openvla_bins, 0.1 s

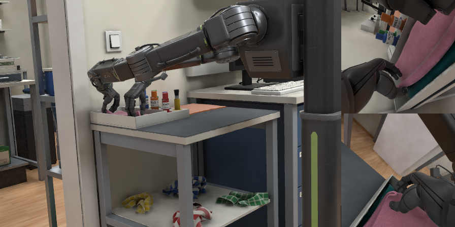R -123 1 1636, 8 98 18, -69 19 -70, 28, tips 13 19 104, 20 60 105, 6 60 105, -8 34 56, -18 33 49. L -248 -12 1750, -33 84 44, -59 18 -78, 28, tips 12 -19 105, 20 -60 105, 5 -60 105, -8 -34 56, -18 -33 50. Base. Camera 1095, -5 -99 -15

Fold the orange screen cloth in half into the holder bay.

129 122 127 127 128 129 104 128 128 128 128 129 128 128 129 128 128 128 128 128 128 128 129 122 126 126 129 126 98 128 129 128 128 127 128 128 127 128 128 128 128 128 128 128 128 128 128
